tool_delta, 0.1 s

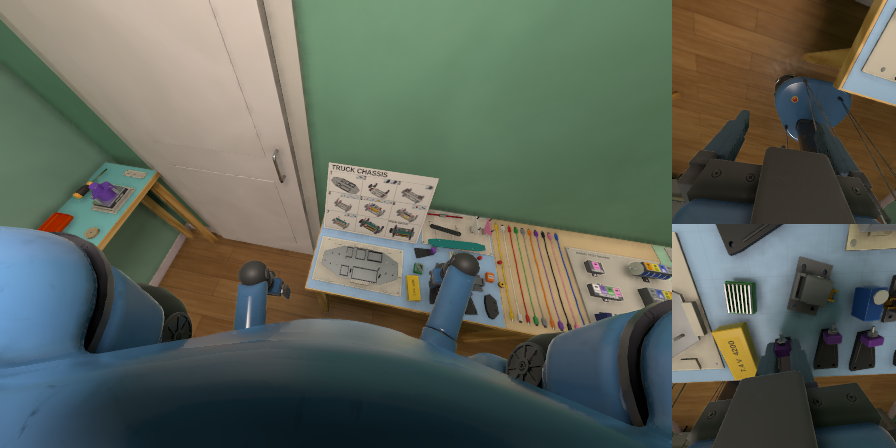R 380 858 223, 1 100 0, 100 -1 -6, 21. L -224 823 185, 0 100 0, 99 0 -11, 94. Base. Camera 1727, 0 87 50, 100 0 0

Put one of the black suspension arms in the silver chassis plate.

R519481480500499502479 B500500500
